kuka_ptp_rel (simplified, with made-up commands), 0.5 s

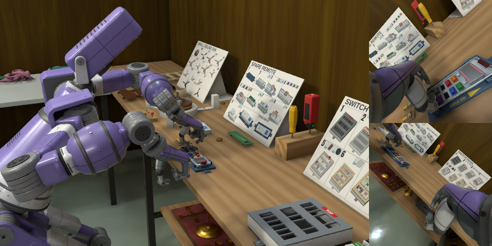R joints 135 129 -80 130 104 -72 -12, 288 -438 128, 0 0 -100, 97 23 0, 7, tips 18 31 107, 18 63 108, 6 43 74, -10 40 66. L joints 128 22 -98 114 53 -90 93, 517 4 40, 1 10 -100, -100 -1 -1, 15, tips 17 -24 108, 18 -65 108, 7 -43 71, -10 -40 64. Torso joints 292. Base. Camera -51 -1479 696, 32 89 -34, 94 -35 -3

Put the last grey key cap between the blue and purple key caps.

L: PTP_REL {A1 3.45, A2 18.82, A3 6.33, A4 7.06, A5 10.45, A6 19.14, A7 -36.26}
L: GRIP(11.1)
L: SET_thumb({thumb_x 0.5, thumb_y -2.4, thumb_z -1.2})
